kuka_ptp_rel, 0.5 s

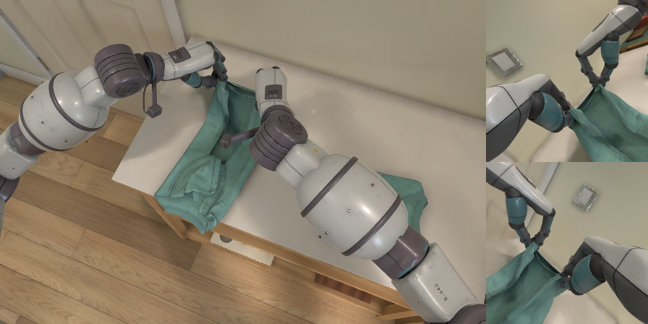R joints 117 41 -78 112 38 -60 59, 834 -15 925, 35 13 -93, 87 33 37, 0, tips 21 46 154, 30 64 155, 6 60 153. L joints 89 44 -41 109 54 -60 17, 841 123 925, 32 -21 -92, -78 50 -39, 0, tips 22 -49 153, 31 -66 155, 6 -59 154. Torso joints 281. Base. Camera 361 -210 1743, 34 21 -92, 40 -91 -6

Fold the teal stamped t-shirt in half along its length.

R: PTP_REL {A1 0.10, A2 0.13, A3 0.09, A4 0.49, A5 -0.11, A6 -0.32, A7 0.20}
L: PTP_REL {A1 0.04, A2 0.20, A3 0.10, A4 0.44, A5 0.07, A6 -0.29, A7 0.25}
SET_base({forward -44.8, left 4.0, turn_left 0.01})
